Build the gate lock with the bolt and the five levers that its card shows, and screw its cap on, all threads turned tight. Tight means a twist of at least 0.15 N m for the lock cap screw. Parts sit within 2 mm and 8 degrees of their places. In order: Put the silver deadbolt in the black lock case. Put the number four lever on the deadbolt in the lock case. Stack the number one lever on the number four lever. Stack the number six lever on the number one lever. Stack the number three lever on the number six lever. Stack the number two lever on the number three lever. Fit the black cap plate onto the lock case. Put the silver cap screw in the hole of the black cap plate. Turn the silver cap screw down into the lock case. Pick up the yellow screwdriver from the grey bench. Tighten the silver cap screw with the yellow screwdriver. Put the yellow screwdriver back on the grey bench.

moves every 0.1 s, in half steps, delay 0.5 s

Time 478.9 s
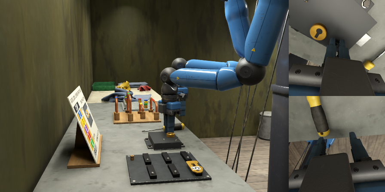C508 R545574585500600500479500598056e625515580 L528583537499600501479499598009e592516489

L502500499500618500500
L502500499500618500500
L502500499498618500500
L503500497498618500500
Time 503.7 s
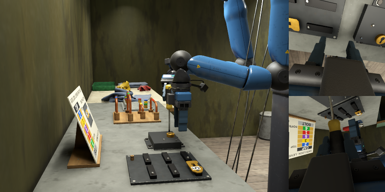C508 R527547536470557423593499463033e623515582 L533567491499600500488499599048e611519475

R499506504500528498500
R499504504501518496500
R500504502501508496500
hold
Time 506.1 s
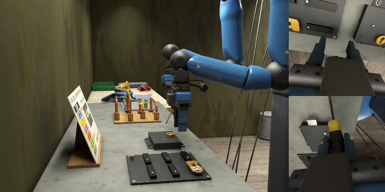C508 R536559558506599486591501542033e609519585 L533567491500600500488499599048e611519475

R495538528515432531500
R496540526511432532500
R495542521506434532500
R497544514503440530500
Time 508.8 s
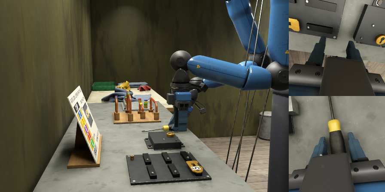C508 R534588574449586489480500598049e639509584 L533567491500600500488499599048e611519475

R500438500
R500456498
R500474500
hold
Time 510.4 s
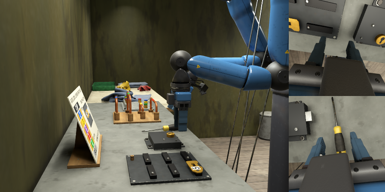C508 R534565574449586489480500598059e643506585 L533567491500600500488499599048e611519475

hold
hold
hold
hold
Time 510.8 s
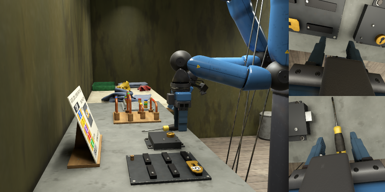C508 R534565574449586489480500598059e643506585 L533567491500600500488499599048e611519475

done
